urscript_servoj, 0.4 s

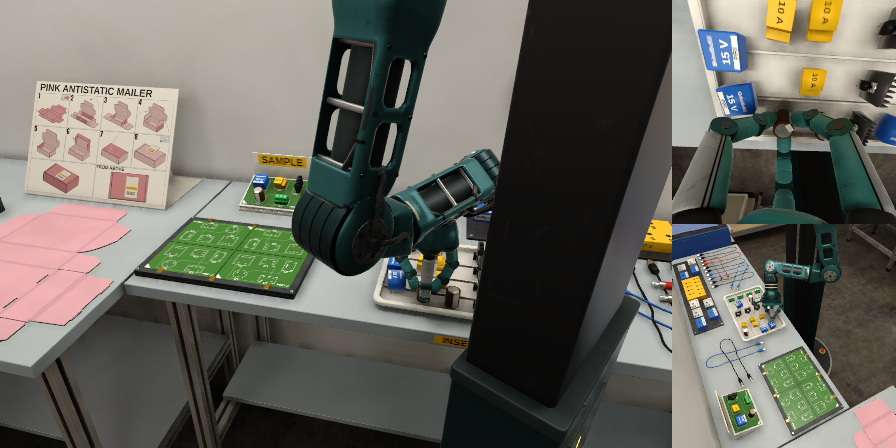R joints 97 -23 117 40 -99 86, 132 -160 35, 0 0 -100, -100 -4 0, 20, tips 0 -19 152, 16 9 152, -15 9 152. Torso joints 836. Base. Camera -211 431 534, 60 -64 -49, -73 -68 -1
servoj([1.6862, -0.3991, 2.0405, 0.6988, -1.7205, 1.4972])
rq_move(221)
set_thumb([0.000, -0.019, 0.152])
set_index([0.016, 0.009, 0.152])
set_middle([-0.015, 0.009, 0.152])
set_torso([0.836])
set_base([0.000, 0.000, 0.0000])

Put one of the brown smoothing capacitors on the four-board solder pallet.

servoj([1.6199, -0.3871, 2.2071, 0.7248, -1.8504, 1.6219])
rq_move(246)
set_thumb([0.000, -0.010, 0.148])
set_index([0.003, 0.002, 0.146])
set_middle([-0.003, 0.002, 0.146])
set_base([0.000, 0.000, -0.0003])
